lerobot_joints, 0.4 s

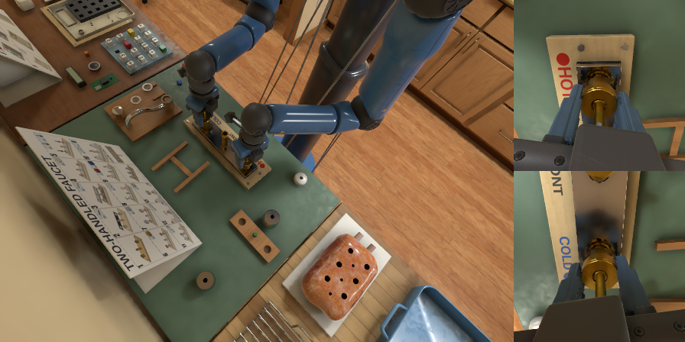R joints -30 -3 107 0 -104 -85, 371 -44 949, 0 0 -100, 90 43 0, 40. L joints -15 -17 121 0 -103 108, 317 152 951, 0 -1 -100, 100 6 0, 40. Torso joints 830. Base. Camera 555 446 1702, -30 -30 -91, -87 47 13
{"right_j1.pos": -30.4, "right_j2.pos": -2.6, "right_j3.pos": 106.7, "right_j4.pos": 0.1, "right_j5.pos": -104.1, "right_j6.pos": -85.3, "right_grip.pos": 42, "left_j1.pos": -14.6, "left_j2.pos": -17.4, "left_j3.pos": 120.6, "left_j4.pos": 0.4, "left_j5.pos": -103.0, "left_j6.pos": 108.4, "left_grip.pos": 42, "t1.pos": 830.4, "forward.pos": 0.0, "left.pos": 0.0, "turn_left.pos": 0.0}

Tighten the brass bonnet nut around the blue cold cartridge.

{"right_j1.pos": -30.4, "right_j2.pos": -2.6, "right_j3.pos": 106.5, "right_j4.pos": 0.1, "right_j5.pos": -103.8, "right_j6.pos": -30.7, "right_grip.pos": 30, "left_j1.pos": -14.7, "left_j2.pos": -16.7, "left_j3.pos": 119.8, "left_j4.pos": 0.3, "left_j5.pos": -103.8, "left_j6.pos": 54.1, "left_grip.pos": 31, "t1.pos": 830.2, "forward.pos": 0.2, "left.pos": 0.1, "turn_left.pos": 0.0}
